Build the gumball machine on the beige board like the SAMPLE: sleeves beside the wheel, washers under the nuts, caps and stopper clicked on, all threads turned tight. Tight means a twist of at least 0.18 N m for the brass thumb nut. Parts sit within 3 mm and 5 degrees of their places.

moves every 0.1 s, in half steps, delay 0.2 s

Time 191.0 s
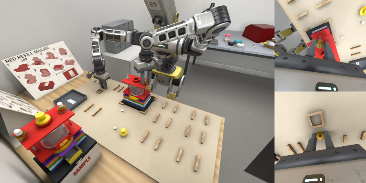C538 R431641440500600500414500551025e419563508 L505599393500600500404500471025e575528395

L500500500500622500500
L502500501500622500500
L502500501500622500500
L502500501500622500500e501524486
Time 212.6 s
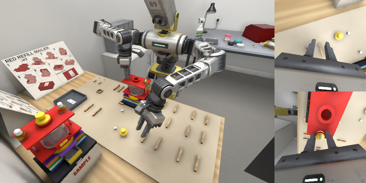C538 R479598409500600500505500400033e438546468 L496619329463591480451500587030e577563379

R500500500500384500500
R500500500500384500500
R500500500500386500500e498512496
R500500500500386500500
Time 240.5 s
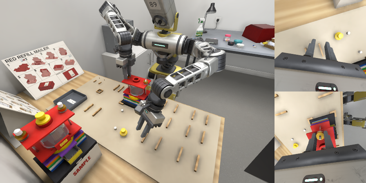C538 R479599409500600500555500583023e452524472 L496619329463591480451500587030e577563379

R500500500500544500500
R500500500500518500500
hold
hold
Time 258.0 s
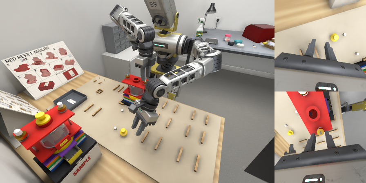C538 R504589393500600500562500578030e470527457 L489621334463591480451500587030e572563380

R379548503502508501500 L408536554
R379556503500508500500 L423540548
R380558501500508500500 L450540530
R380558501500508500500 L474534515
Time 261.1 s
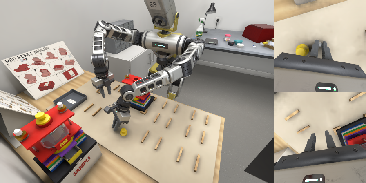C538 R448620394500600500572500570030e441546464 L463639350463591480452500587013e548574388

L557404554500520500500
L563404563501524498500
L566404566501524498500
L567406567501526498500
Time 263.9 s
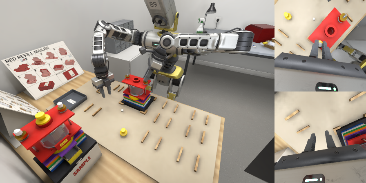C538 R448620394500600500572500570030e441546464 L504594394457590501502500600013e599546384

hold
hold
hold
L500498500501500498500
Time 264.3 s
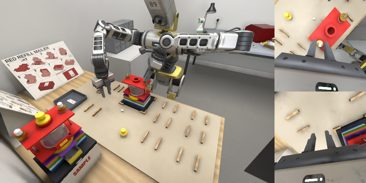C538 R448620394500600500572500570030e441546464 L504594394458591500502500600024e598545384

L502494501502500484500
L503488500500500470500
L503484500498500462500
L504486501498500459500
L504492501500500460500
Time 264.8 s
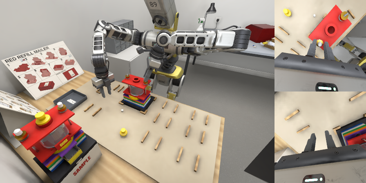C538 R448620394500600500572500570030e441546463 L504592394468595501502500600024e593543385

L503496500499500464500
L503500500499500477500
hold
hold
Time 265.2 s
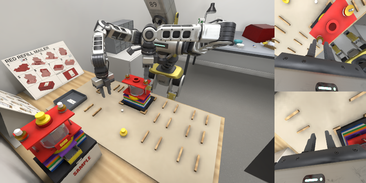C538 R448620394500600500572500570030e441546463 L505590394496600500502500600024e579537388

hold
L498500499500500500476
hold
L500500500
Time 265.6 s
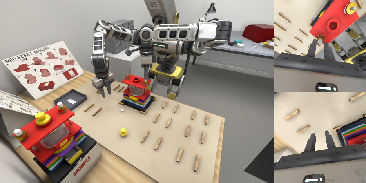C538 R448620394500600500572500570030e441546463 L505590394500600500502500600024e577537388

hold
L500504500
L500514500
L500520500e500500500
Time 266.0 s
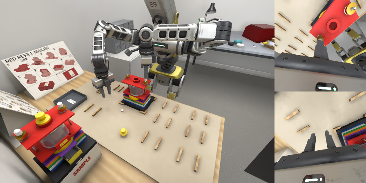C538 R448620394500600500572500570030e441546464 L505590394500600500502500600000e577537388

L500522500
L500528500
L500534500
L500536500
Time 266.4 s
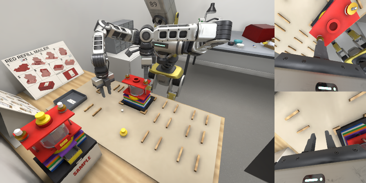C538 R448620395500600500572500570030e441546463 L505592394499600500502500600000e577537388

hold
L500530500
L500518500
L500508500
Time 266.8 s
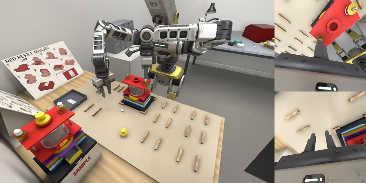C538 R448620395500600500572501570030e441546463 L505592394499600499501501600000e577537388

L500500500
L500496500
L500494500
hold
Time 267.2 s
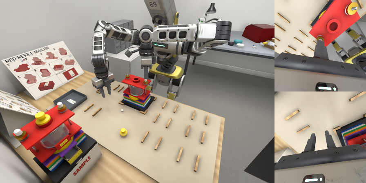C538 R448620394500600500572500570030e441546464 L505592394500600500502500600000e577537388

hold
hold
R513510492500496500500 L500480500
R529522481500490500500 L498464493499498502540
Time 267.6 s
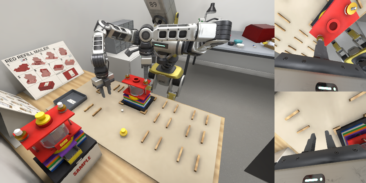C538 R448620394500600500572500570030e441546464 L505591394500600500502500600000e577537388

R550536470500482500500 L485480459497490510500
R564544460500478500500 L471514421495480516500
R572550456500476500500 L463542398496474519500
R567548460500476500500 L461554394495474521500
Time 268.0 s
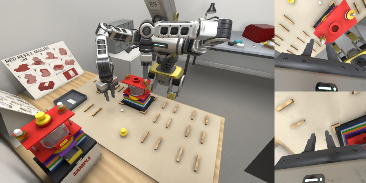C538 R455625390500600500565500576030e444548459 L503587388495600499497501600040e577536389

R550536470500482500500 L461560394493474522500e495538484
R533522479500488500500 L461560394492472524500
R517510490 L461560394492472524500
L463560396495474524500
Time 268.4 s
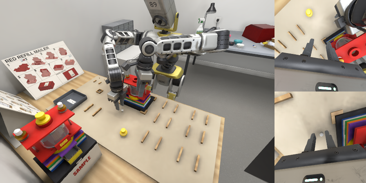C538 R468634382500600500553500585030e453556449 L495598365481598493477503597040e576544385

L463558401493476522500
L466552408493476520500
L474538431495482516500
L482526454496488512500
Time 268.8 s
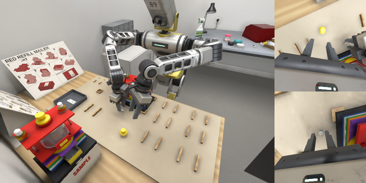C538 R469635381500600500552500586030e454557448 L487610344468593484459501591040e572554382

L489512477
L496504495499498502500
hold
hold
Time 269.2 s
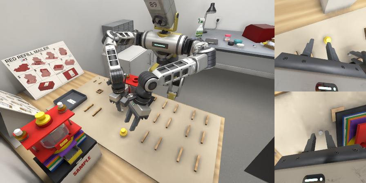C538 R469635381500600500552500586030e454557448 L484615335463591480452500588040e567560381

R503514500
R504526501
R504532501
R503526500
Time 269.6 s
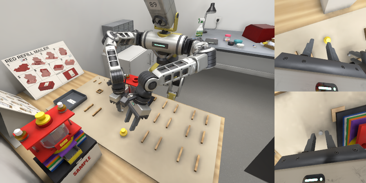C538 R470637381500600500552500586030e454558448 L484615336463591480452500588040e568560381

R500516500
hold
hold
R500500500500500500478
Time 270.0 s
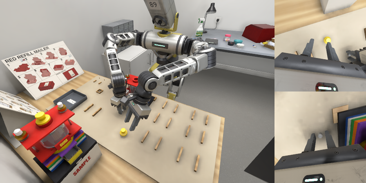C538 R470641381500600500552500586030e455561447 L484615336463591480452500587040e568560381

hold
hold
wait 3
R500478500
R500454500
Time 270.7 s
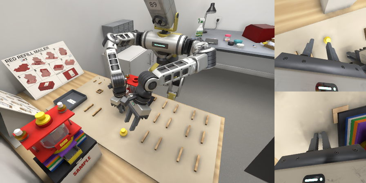C538 R470641381500600500552500586013e455561447 L484615336463591480452500587040e568560381

R500422500 L500500500
R500400500
R501384506500498500500
R505382514500496500500
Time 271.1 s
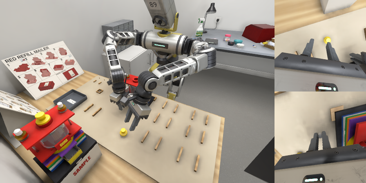C538 R470632381500600500552500586013e454556448 L484615336463591480452500587040e568560381

R511386533500490500500
R518396553501486498500
R524412575501480498500
R529428586500478500500e477440568
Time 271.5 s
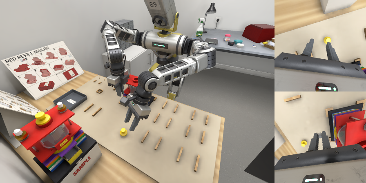C538 R471607385500600500549501587013e454543454 L484615336463591480452500588040e568560381

R527444582502478501500e481450563
R523458569503482500500e486466549
R516476549503488500500
R512488531501492498500
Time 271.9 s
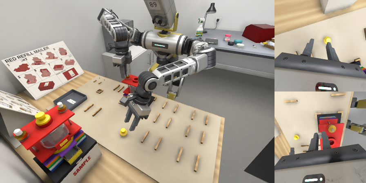C538 R477591401499600499535501594013e449530468 L484615336463591480452500588040e568560381

R507496515
R502500504500498500500
R500500500
R500500500
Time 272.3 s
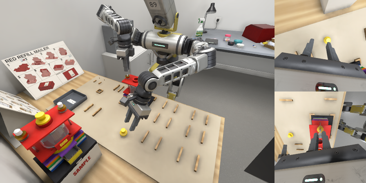C538 R479587409500600500528500596013e447527473 L484615336463591480452500588040e568560381

R500502500
R498516499
R497530500
R497526500
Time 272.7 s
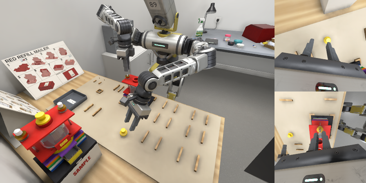C538 R479588409500600500528500596013e447527473 L484615336463591480452500588040e568560381

R498516499
R500516500
R500518500
R500514500
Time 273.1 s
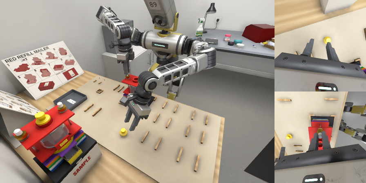C538 R479593409500600500528500596013e446529473 L484615336463591480452500588040e568560381

hold
hold
hold
R499500502500500500511
hold
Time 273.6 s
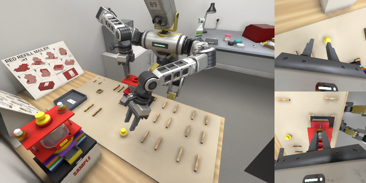C538 R479595409500600500528500596013e446530472 L484615336463591480452500587040e568560381

hold
hold
R501494498
R501482498
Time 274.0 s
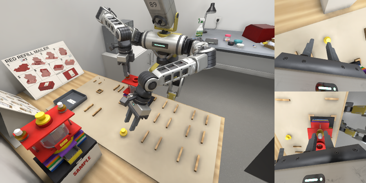C538 R479595409500600500528500596024e446530472 L484615336463591480452500588040e568560381

R500476500
R500480500
R500488500
hold
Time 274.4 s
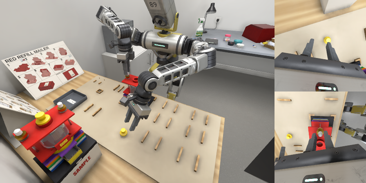C538 R479591409500600500528500596024e446529473 L484615336463591480452500588040e568560381

hold
R500502500500500500476
hold
hold
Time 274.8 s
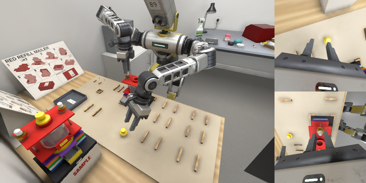C538 R479590409500600500528500596024e446528473 L484615336463591480452500588040e568560381

hold
hold
R500508500
R500516500
R500520500
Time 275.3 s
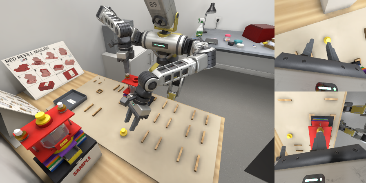C538 R479591409500600500528500596000e446529473 L484615336463591480452500588040e568560381

R500528500
R500532500
R500538500
hold
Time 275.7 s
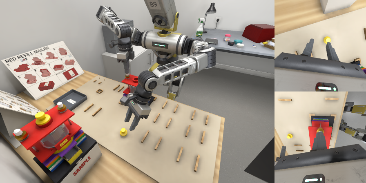C538 R479592409500600498528502596000e446529473 L484615336463591479452500588040e568560381

R500536500
R500526500
R500514500
R500506500
R501498498
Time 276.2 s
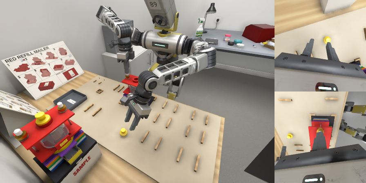C538 R479592409500600498528502596000e446529473 L484615336463591479452500588040e568560381

R501496498
hold
hold
hold
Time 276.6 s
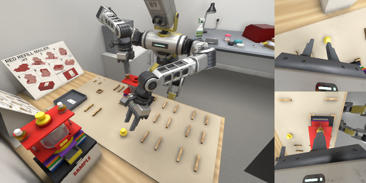C538 R479591409500600500528500596000e446529473 L484615336463591480452500587040e568560381

R500480500 L488516506
R494464505500500500530 L475534514
R469472529 L463554523
R442494555 L455562527
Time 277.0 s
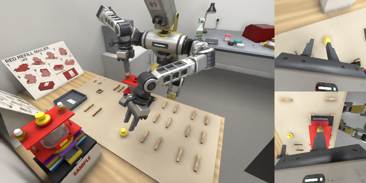C538 R479588409500600500528500596000e446528473 L482617336463591480452500588040e567561381

R425516571 L459554525
R420532578 L473538517
R421538581e448528588 L490520507
R422538579e455532588 L496506502
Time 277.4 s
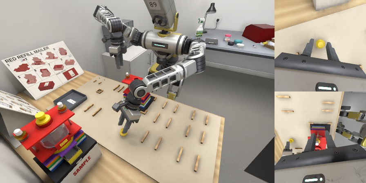C538 R466588421500600500528500596030e439529485 L474628341463591480452500588040e559567383

R425536574e463538584
R434534566
R449526549
R466516532
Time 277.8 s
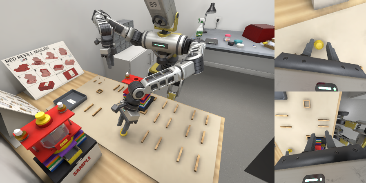C538 R450596437500600499528501596030e428536504 L473630342463591480452500587040e558568384

R484508515
hold
hold
hold
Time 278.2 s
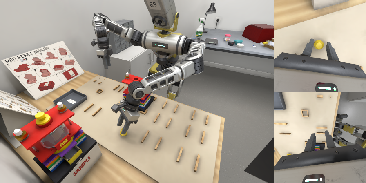C538 R444599443500600500528500596030e425542513 L473630342463591480452500588040e558568384

L502514501
L503528502
L503536502
L500530500
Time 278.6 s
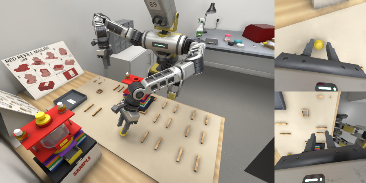C538 R444599443500600500528500596030e425542513 L473632342463591480452500588040e558568384

L500516500
hold
hold
hold
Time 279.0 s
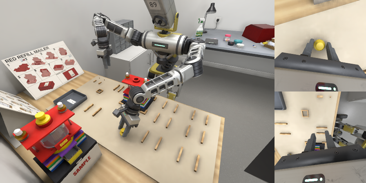C538 R444599443500600500528500596030e425542513 L474637342463591480452500588040e558571384

L500500500500500500475
hold
hold
hold
hold
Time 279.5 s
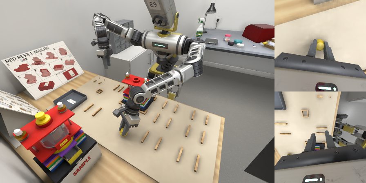C538 R444599443500600500528500596030e425542513 L474637342463591480452500588022e558571383

hold
L500478500500500500490
L501454506
L507428528500508500500e524448495
L514416555500516500500
L521410575500520500500
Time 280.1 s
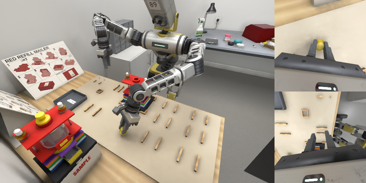C538 R444599443500600500528500596030e425542513 L474632343463591479452500587021e559569383

L523410587501522498500
L525412591501524498500
L524412592503526500500
L524414592503526500500
